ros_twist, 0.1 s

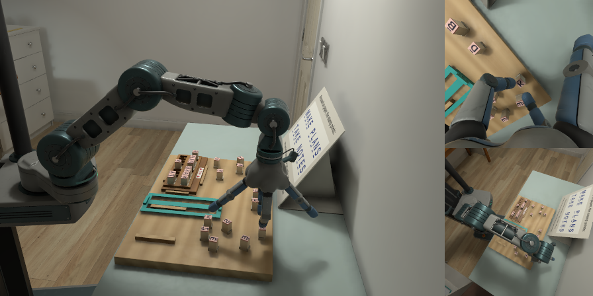R 637 -246 91, -1 0 -100, -15 -99 0, 25, tips 0 -22 157, 124 0 139, 0 22 157, -124 0 138. Base. Camera 428 -978 635, 13 89 -43, 99 -12 3

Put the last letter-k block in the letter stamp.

twist: {linear: {x: 0.002, y: -0.007, z: -0.026}, angular: {x: 0.00, y: 0.00, z: 0.00}}
gripper: {position: 0.025}
thumb: {thumb_x: 0.000, thumb_y: 0.000, thumb_z: 0.000}
index: {index_x: 0.000, index_y: 0.000, index_z: 0.000}
middle: {middle_x: 0.000, middle_y: 0.000, middle_z: 0.000}
ring: {ring_x: 0.000, ring_y: 0.000, ring_z: 0.000}
cmd_vel: {linear: {x: 0.000, y: 0.000}, angular: {z: 0.00}}
